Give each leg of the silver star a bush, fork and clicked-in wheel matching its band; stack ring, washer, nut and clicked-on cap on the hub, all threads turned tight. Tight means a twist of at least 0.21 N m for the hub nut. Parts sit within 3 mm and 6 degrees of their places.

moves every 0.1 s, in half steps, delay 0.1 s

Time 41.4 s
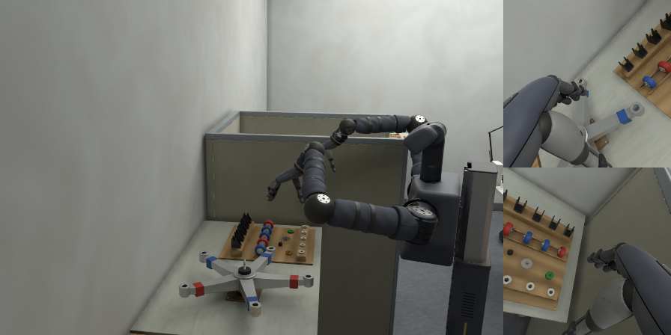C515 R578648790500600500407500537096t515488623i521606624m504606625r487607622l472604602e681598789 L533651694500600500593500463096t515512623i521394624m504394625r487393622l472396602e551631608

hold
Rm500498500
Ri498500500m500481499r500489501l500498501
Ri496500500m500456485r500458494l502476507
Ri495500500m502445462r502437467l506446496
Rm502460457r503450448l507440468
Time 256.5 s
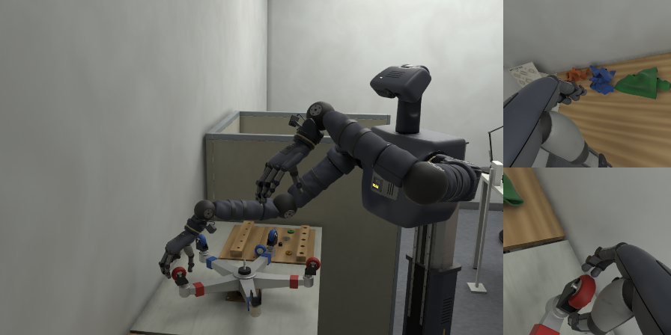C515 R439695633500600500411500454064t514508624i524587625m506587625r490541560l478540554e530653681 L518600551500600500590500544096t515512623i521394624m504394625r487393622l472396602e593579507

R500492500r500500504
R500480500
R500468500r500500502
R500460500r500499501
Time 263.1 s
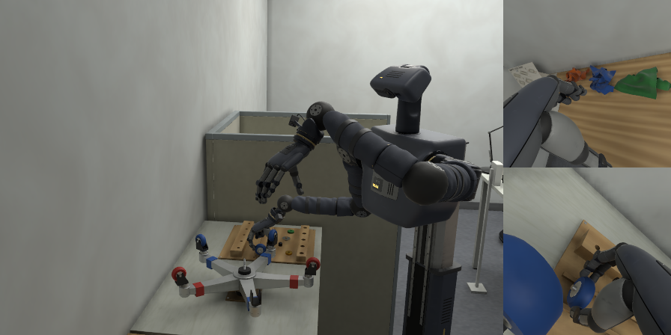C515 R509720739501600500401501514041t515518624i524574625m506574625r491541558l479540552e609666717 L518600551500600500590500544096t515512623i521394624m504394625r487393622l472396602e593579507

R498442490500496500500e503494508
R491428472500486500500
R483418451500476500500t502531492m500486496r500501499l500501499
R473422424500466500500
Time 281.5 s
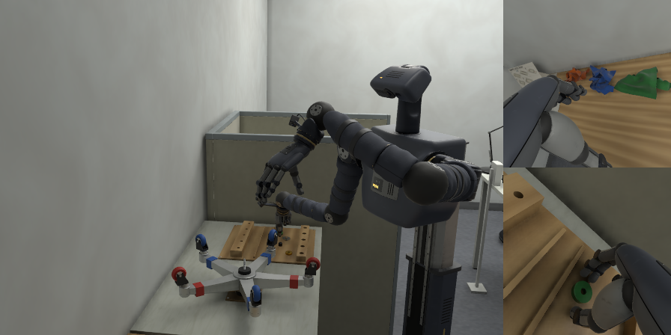C515 R532727797500600500504500600040t515519624i524574625m506573625r490540566l479539560e583672710 L518600551500600500590500544096t515512623i521394624m504394625r487393622l472396602e593580507

Rt500505500i500495500m500495500
Rt500504500i500496500m500495500
Rt500504500i500495500m500495500
Rt500505500i500495500m500495500
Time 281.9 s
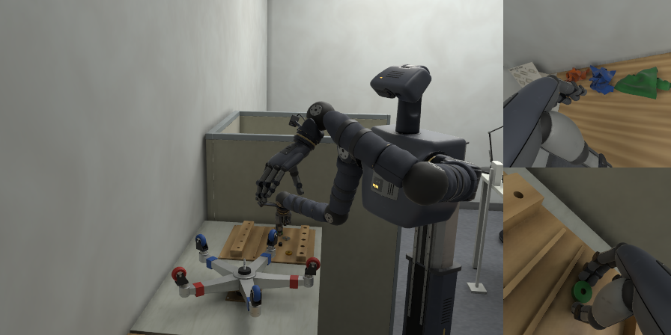C515 R532726797500600500504500600030t515524624i524569625m506568625r490540566l479539560e583672710 L518600551500600500590500544096t515512623i521394624m504394625r487393622l472396602e593580507

Rt500500499i500495500m500499500
Ri500498500
Rt500507498m500497498l500500499
Rt501514498i499497499m500494498r500501498l500500497
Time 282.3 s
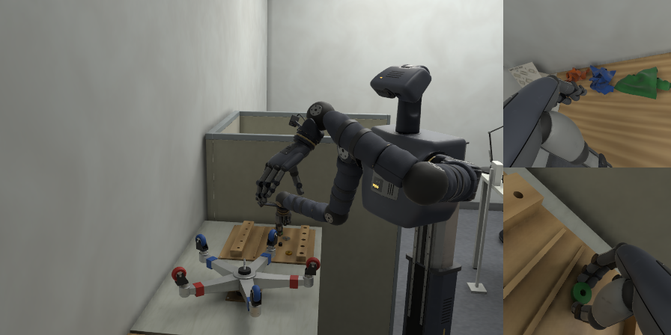C515 R532726797500600500504500600027t515523624i524565626m506566626r490540566l479539560e583672710 L518600551500600500590500544096t515512623i521394624m504394625r487393622l472396602e593580507

Rt501518496i499495498m500493497r500500497l501500497
Rt501516497i499494498r500500497
Ri499493498m500492497r500500497l501501497
Rr500500497
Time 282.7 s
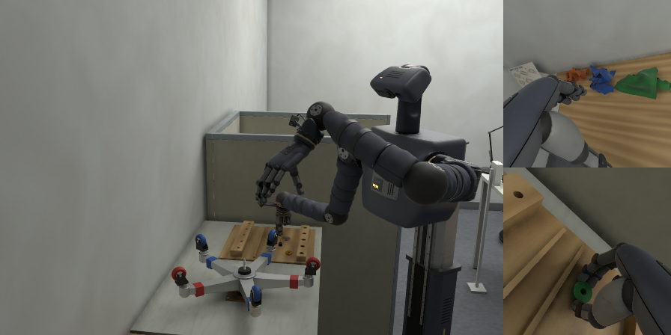C515 R532727797500600500504500600024t515526624i524565625m506565625r490540563l479539557e583672710 L518600551500600500590500544096t515512623i521394624m504394625r487393622l472396602e593580507

Rt501514496r500500497l500500498
Rr500500497l500500498
R500498500
R500490500
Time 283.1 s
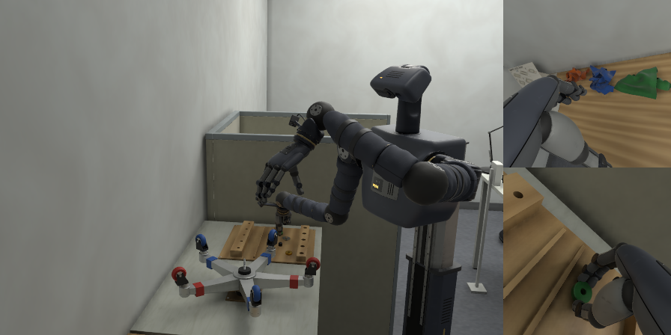C515 R532727797500600500504500600024t515526624i524565625m507565625r491540559l479540554e583672710 L518600551500600500590500544096t515512623i521394624m504394625r487393622l472396602e593580507

R501478498r499501498l500501498
R495468491
R487464481500498500500
R472460459500486500500r500502499l500501499
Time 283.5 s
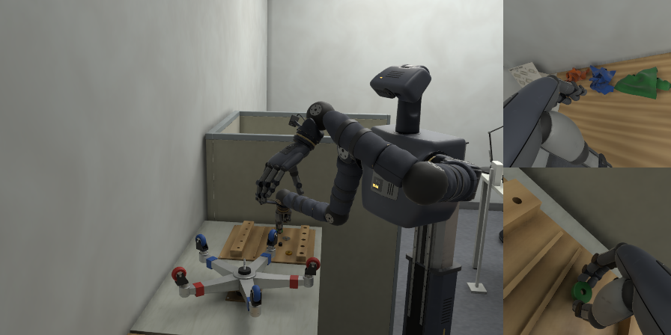C515 R532722796500600500504500600024t515526624i524565625m507565625r490541557l478541551e583672709 L518600551500600500590500544096t515512623i521394624m504394625r487393622l472396602e593580507

R460458438500472500500
R450454421498456499500
R443450411498446499500e537506486
R441448406499440502500
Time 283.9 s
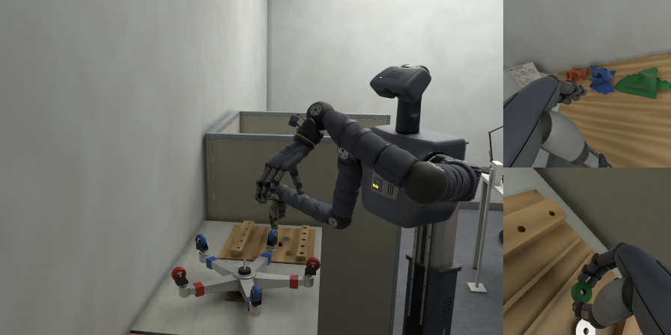C515 R523712782501600500480500598024t515526624i524565625m507565625r490542556l478542551e589674704 L518600551500600500590500544096t515512623i521394624m504394625r487393622l472396602e593579507

R445452403499436502500
R447454404498434499500
R449456403498432499500
R453454404497432501500
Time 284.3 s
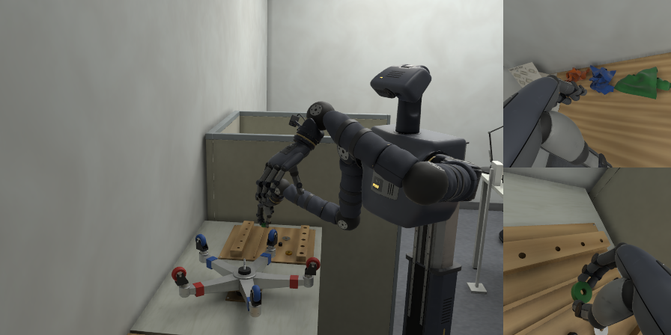C515 R511702761501600501438500579024t515526624i524565625m507565625r490542556l478542551e595674705 L518600551500600500590500544096t515512623i521394624m504394625r487393622l472396602e593579507

R456456402497432501500
R457456400499432502500
R461458397499432502500
R465458392498434499500
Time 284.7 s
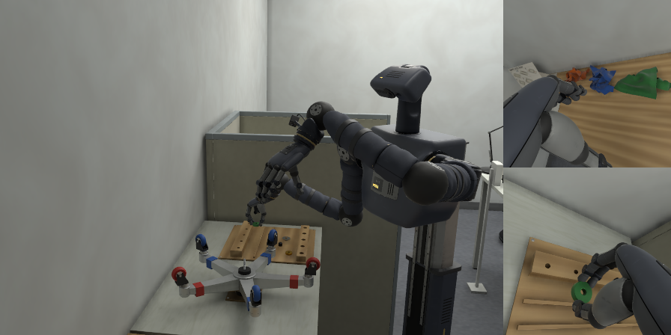C515 R502693740500600501408500540024t515526624i524565625m507565625r490542556l478542551e597671711 L518600551500600500590500544096t515512623i521394624m504394625r487393622l472396602e593579507

R469460388498438499500
R471460384498442499500
R475462379497450501500
R480464377499468502500
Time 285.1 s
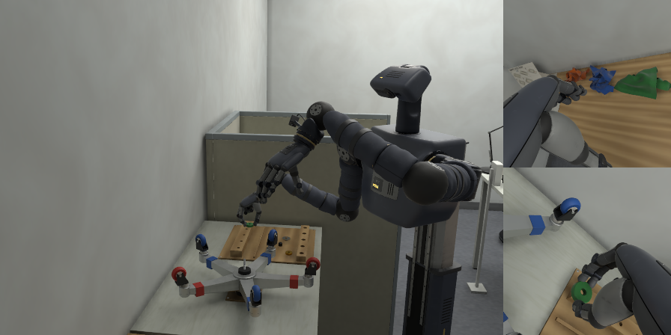C515 R497685719501600500400501502024t515526624i524565625m507565625r490542556l478542551e593669715 L518600551500600500590500544096t515512623i521394624m504394625r487393622l472396602e593579507

R484468374500486500500
R487474372
R493482370
R497494369
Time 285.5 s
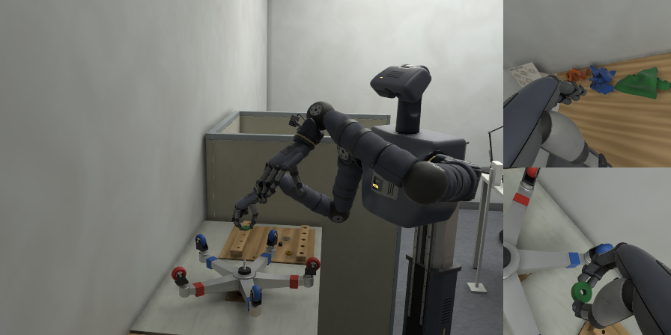C515 R493678689500600501401500487024t515526624i524565625m507565625r490542556l478542551e581672709 L518600551500600500590500544096t515512623i521394624m504394625r487393622l472396602e593579507

R499508375497500501500
R501530395
R500548421
R501554454
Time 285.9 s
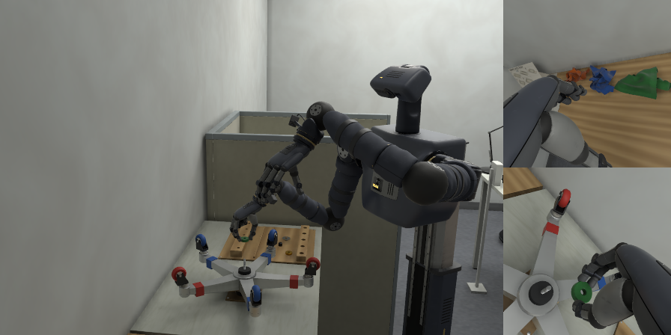C515 R493681667500600500401500487024t515526624i524565625m507565625r490542556l478542551e578675701 L518600551500600500590500544096t515512623i521394624m504394625r487393622l472396602e593579507

R502546481
R502528496
hold
R500500500
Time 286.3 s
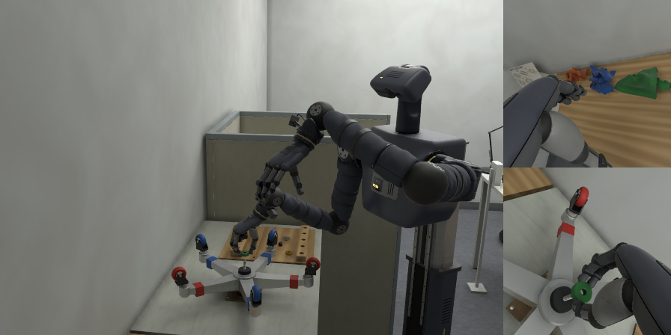C515 R494690660500600500401500487024t515526624i524565625m507565625r490542556l478542551e582676697 L518600551500600500590500544096t515512623i521394624m504394625r487393622l472396602e593579507

hold
R500500500
R499508502
R499516502
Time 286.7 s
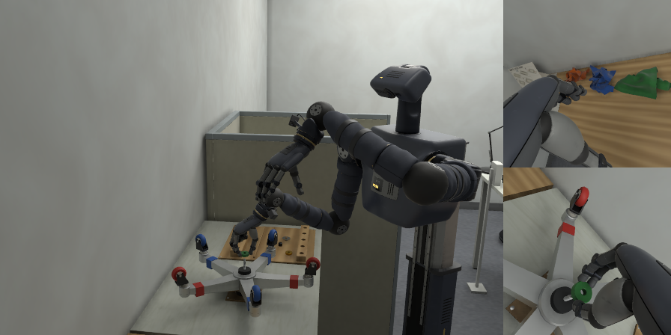C515 R493690660500600500401500487024t515526624i524565625m507565625r490542556l478542551e582676697 L518600551500600500590500544096t515512623i521394624m504394625r487393622l472396602e593579507

R499518502
R500514500
R500512500
R500512500
